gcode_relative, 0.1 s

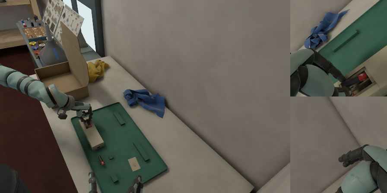R 455 -60 290, 33 93 -15, 94 -33 -1, 81, tips 13 -10 103, 18 89 104, 3 90 105. L 383 357 43, 8 -8 -99, -92 -39 -4, 4, tips 12 -27 104, 14 -49 105, 6 -37 57. Base. Camera 440 -245 678, 25 72 -64, 96 -27 7

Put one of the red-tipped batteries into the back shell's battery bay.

T2 G91 G1 X0.0 Y0.0 Z0.0 A0.0 B0.0 C0.0 S7.8
